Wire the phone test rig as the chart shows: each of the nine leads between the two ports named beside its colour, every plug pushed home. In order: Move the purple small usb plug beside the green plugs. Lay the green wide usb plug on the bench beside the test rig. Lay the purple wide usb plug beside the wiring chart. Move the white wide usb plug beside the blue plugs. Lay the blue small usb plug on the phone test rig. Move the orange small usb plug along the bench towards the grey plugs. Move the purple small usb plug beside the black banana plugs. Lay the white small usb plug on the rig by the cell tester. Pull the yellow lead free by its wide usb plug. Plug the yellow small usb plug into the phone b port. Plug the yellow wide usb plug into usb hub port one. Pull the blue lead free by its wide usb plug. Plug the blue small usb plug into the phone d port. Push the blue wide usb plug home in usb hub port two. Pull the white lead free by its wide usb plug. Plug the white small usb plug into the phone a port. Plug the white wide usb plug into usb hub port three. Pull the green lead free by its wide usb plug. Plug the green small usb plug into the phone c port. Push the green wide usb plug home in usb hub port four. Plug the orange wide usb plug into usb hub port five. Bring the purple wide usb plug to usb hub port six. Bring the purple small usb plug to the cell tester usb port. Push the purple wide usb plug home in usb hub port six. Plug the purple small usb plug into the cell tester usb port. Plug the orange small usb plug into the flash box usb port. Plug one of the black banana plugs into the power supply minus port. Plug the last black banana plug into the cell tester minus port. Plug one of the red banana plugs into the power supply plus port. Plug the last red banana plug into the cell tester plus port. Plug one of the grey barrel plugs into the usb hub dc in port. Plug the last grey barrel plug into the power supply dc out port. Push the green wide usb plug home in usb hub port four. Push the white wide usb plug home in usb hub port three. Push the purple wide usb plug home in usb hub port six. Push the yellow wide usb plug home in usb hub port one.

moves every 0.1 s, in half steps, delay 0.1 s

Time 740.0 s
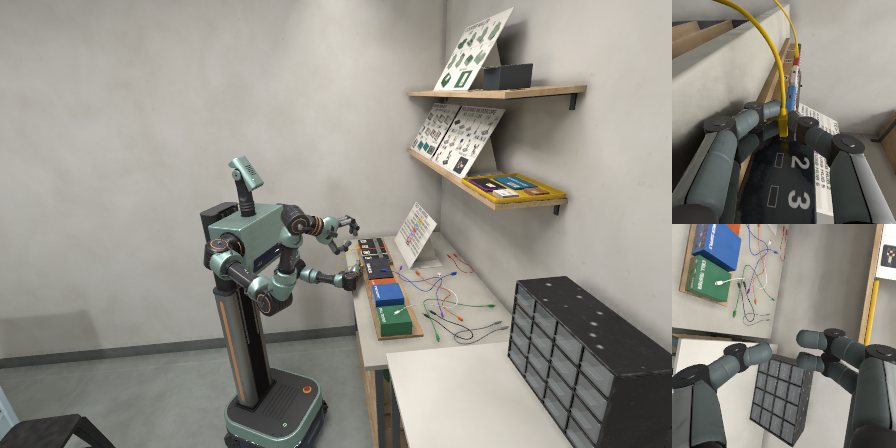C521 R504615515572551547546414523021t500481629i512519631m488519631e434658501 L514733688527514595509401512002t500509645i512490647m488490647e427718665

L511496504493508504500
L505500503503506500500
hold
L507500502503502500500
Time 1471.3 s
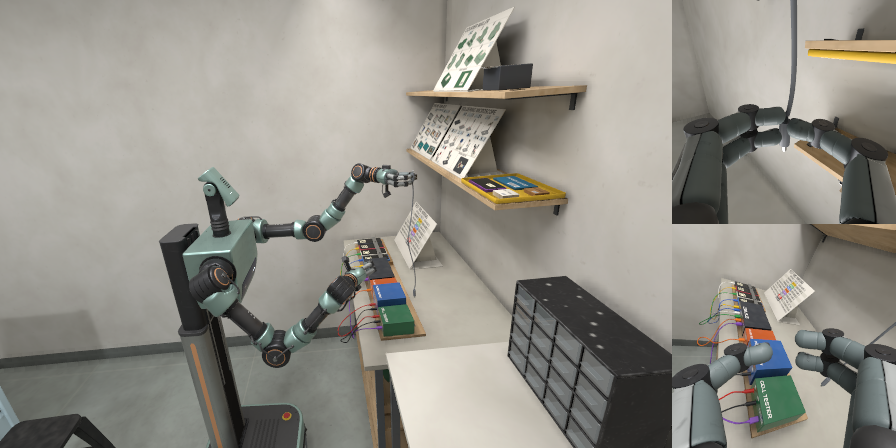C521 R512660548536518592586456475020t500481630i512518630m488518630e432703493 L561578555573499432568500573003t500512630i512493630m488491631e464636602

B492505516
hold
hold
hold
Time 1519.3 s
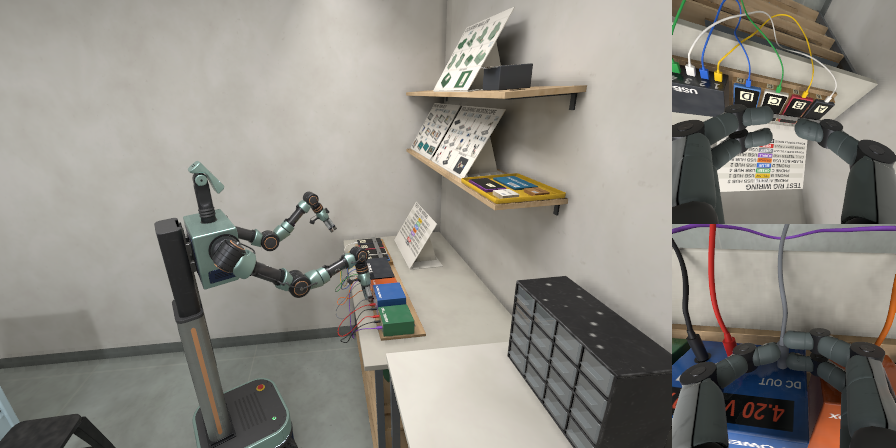C521 R521736606516598490489512599003t500488629i512508630m488509630e441688575 L481684716543587522467492594019t500518630i512483631m488482631e395678675

hold
R494498499
R497496500t500507495i500496496m500494496
R497494500t500499499i500504499m500502499
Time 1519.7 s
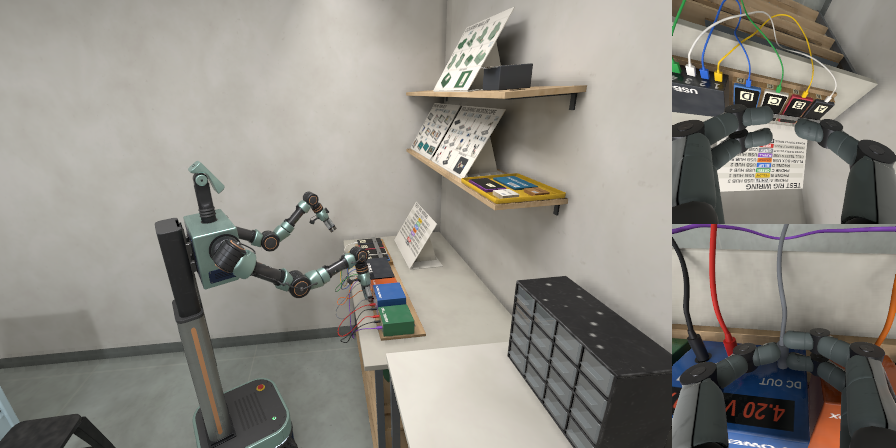C521 R521736606516598490489512599003t500488629i512508630m488509631e441689575 L480684716543587522467492594019t500518630i512483631m488482631e395678675

R497492500t500494501i500509500m500508500
R496482501t500493501i500509501m500509500
R494472502
R491462502m500503500
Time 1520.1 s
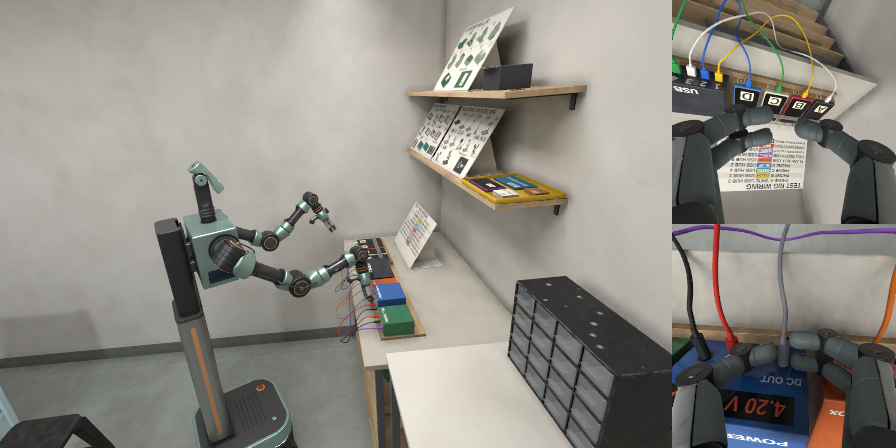C521 R521734606515598490489512599014t500484630i512515630m488515630e442688575 L480684716543587522467492594019t500518630i512483631m488482631e395678674

R490450503t500499499
R484436503
R482426500500498500500
R487424497496488495500
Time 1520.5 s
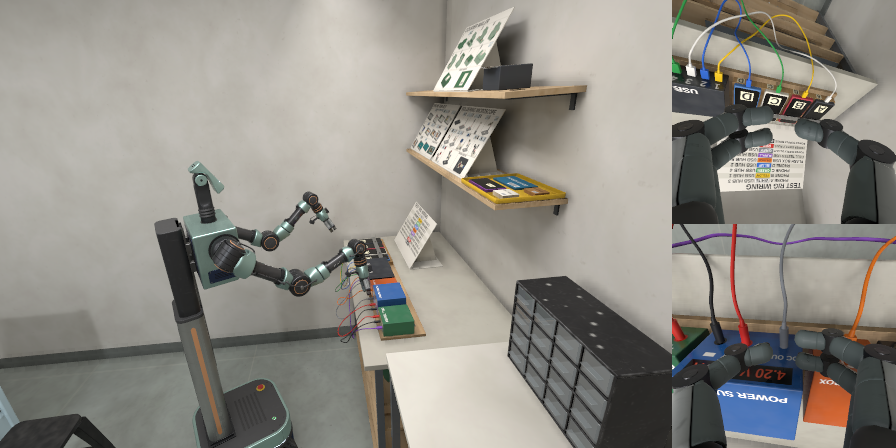C521 R519724607516598490489512599019t500481629i512517631m488518630e442687576 L480684716543587522467492594019t500518630i512483631m488482631e395678675

R496430498491476489500
R503442497486470486500
R506456495484468484500
R508468494483466486500
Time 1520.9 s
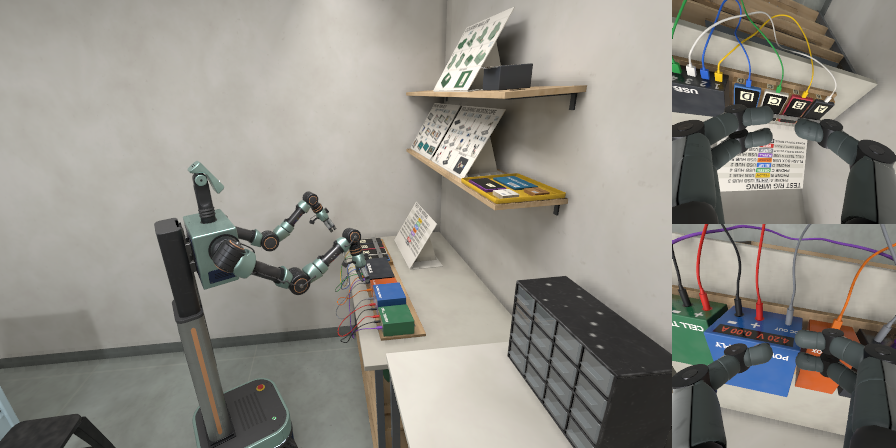C521 R518710607524596487476518595019t500481629i512518631m488518630e441687579 L480684716543587522467492594019t500518630i512483631m488482631e395678675

R511478491483468488500
R512486490483468488500
R512490490481468487500
R511494491481468487500
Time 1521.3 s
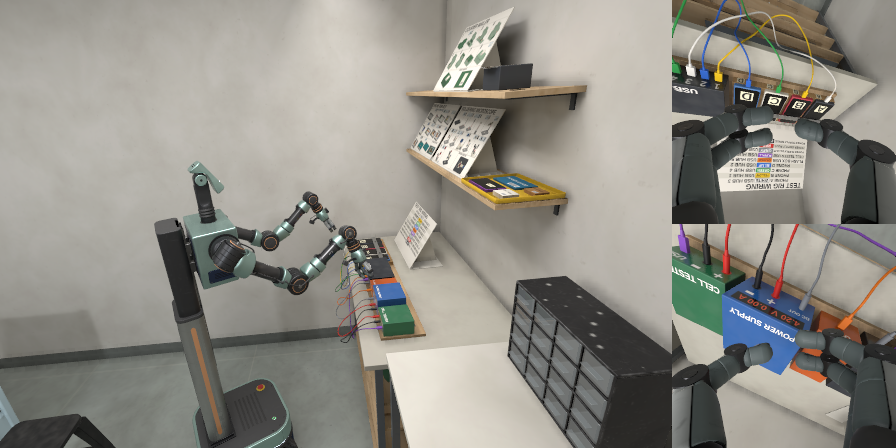C521 R521705605536592483456532584019t500481629i512518631m488518630e438688580 L480684716543587522467492594019t500518630i512483631m488482631e395678675

R512496493481468490500
R514498491480468491500
R514498491480468491500
R513498494482468491500
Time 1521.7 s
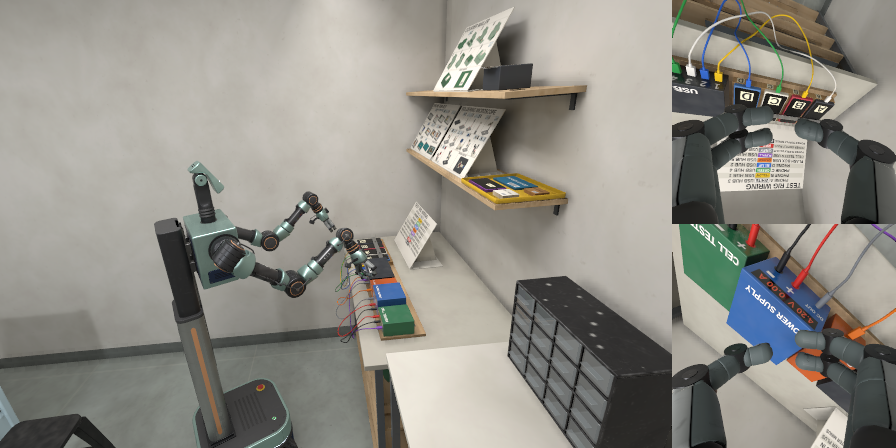C521 R524704603547586481441547566019t500481629i512518631m488518630e435691580 L480684716543587522467492594019t500518630i512483631m488482631e395678675

R510496497484468493500
R509494498484466493500
R507492499484468493500
R504494499489480496500
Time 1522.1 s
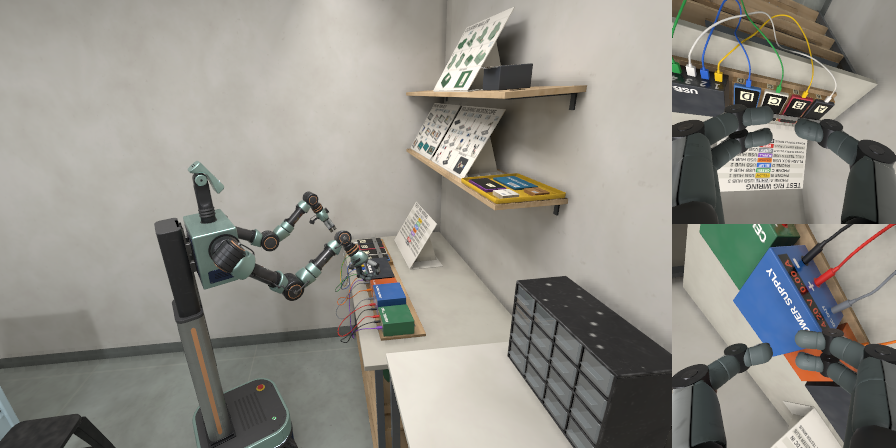C521 R527704603556581483431557544019t500481629i512518631m488518630e433694579 L480684716543587522467492594019t500518630i512483631m488482631e395678675

hold
hold
hold
B499503505
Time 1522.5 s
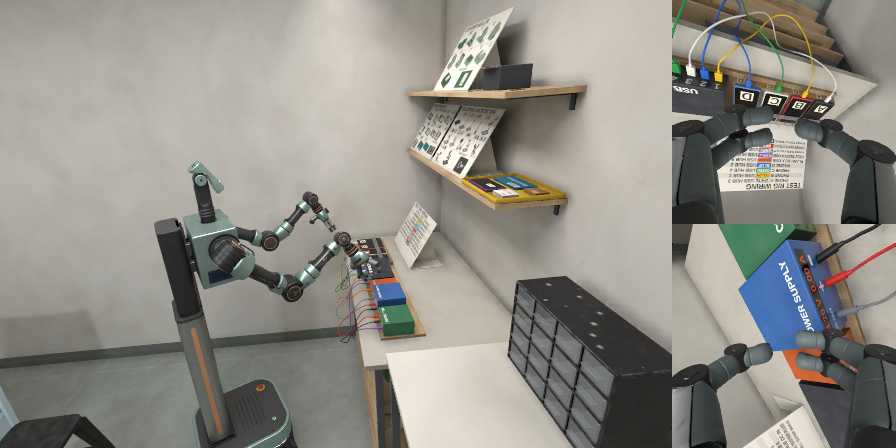C521 R528703603559579484428561534019t500481629i512518631m488518630e433695578 L480684716543587522467492594019t500518630i512483631m488482631e395678675

B497512519
B494524537
B491533551
B489538559
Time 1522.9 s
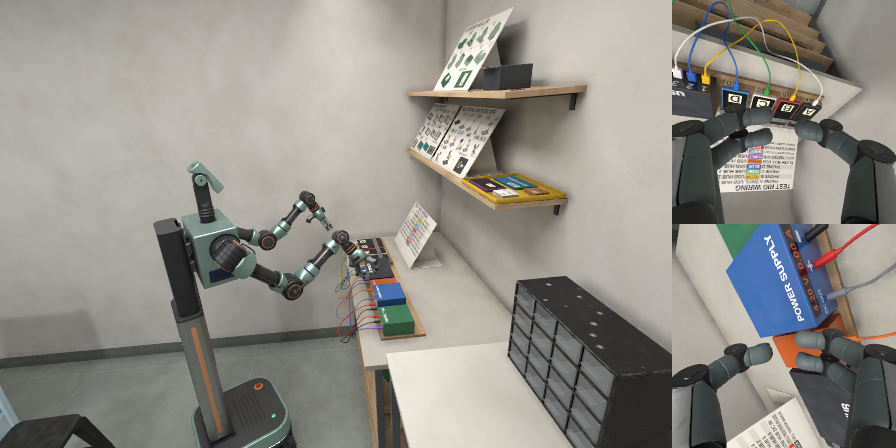C521 R525704614559580487426560531019t500481629i512518631m488518630e430695586 L471684725542587525462492592019t500518630i512483631m488482631e388678681

B489537557
B491530547
B495518530
hold
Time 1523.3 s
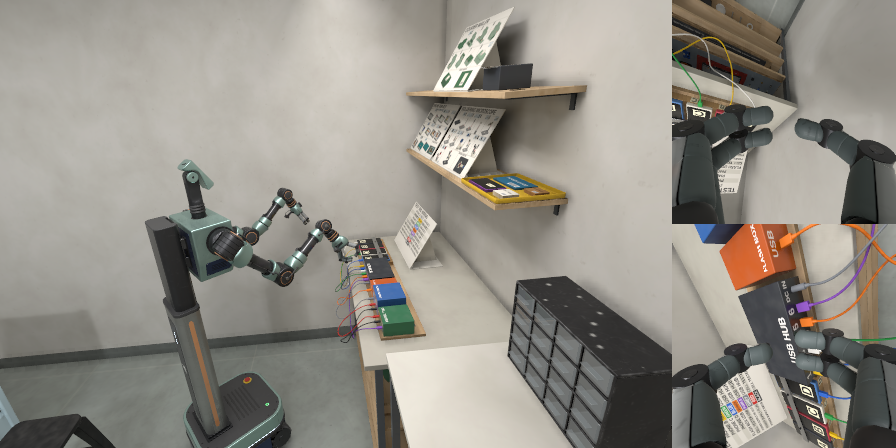C521 R505703656561579496423561518019t500481629i512518631m488518630e418695611 L434684757538587530448493585019t500518630i512483631m488482631e361678697

hold
hold
hold
hold
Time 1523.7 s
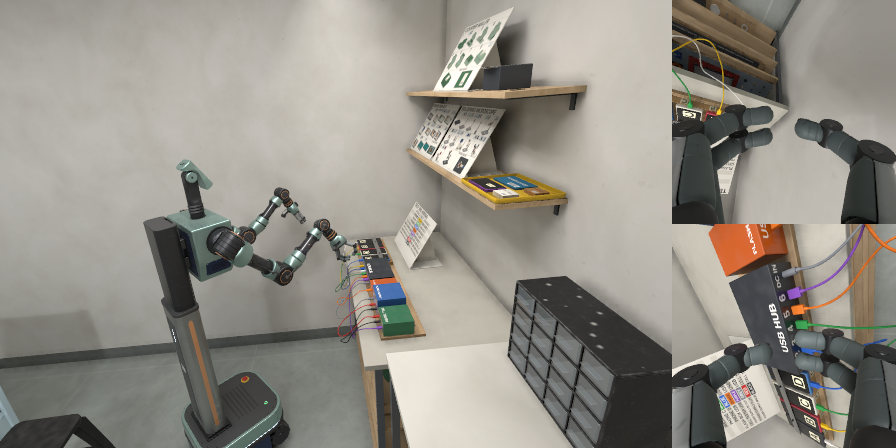C521 R505704659561579498422560517019t500481629i512518631m488518630e417695613 L433684758537587532447492584019t500518630i512483631m488482631e358678699

hold
hold
hold
hold
